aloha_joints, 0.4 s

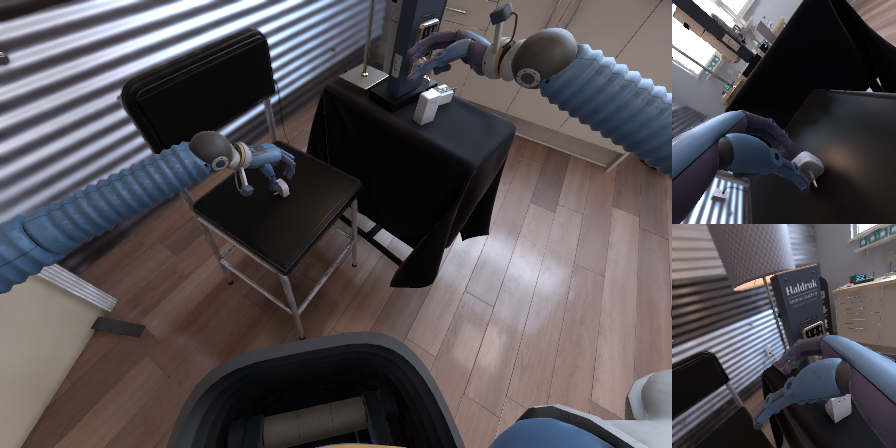R joints 53 73 -37 123 57 -35 94, 726 -307 966, 35 80 -48, 93 -35 10, 71, tips 15 -2 142, 24 84 142, 6 85 142, -9 32 70. L joints 65 40 -69 108 57 -45 4, 731 24 663, 18 -16 -97, -49 84 -24, 44, tips 15 -12 144, 24 -71 142, 6 -70 142, -10 -34 63. Torso joints 221. Camera 144 -17 1249, 57 -13 -81, -18 -98 3
[1.129, 0.701, -1.204, 1.885, 0.992, -0.777, 0.073, 0.38, 0.015, -0.012, 0.144, 0.024, -0.071, 0.142, 0.006, -0.070, 0.142, -0.010, -0.034, 0.063, 0.929, 1.276, -0.653, 2.139, 0.991, -0.618, 1.646, 0.61, 0.015, -0.002, 0.142, 0.024, 0.084, 0.142, 0.006, 0.085, 0.142, -0.009, 0.032, 0.070, 0.221]

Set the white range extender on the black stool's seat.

[1.191, 0.738, -1.181, 1.948, 1.050, -0.836, 0.097, 0.36, 0.015, -0.013, 0.145, 0.024, -0.070, 0.142, 0.006, -0.071, 0.142, -0.009, -0.032, 0.070, 0.928, 1.277, -0.653, 2.140, 0.991, -0.618, 1.647, 0.61, 0.015, -0.002, 0.142, 0.024, 0.085, 0.142, 0.006, 0.085, 0.142, -0.009, 0.032, 0.070, 0.221]
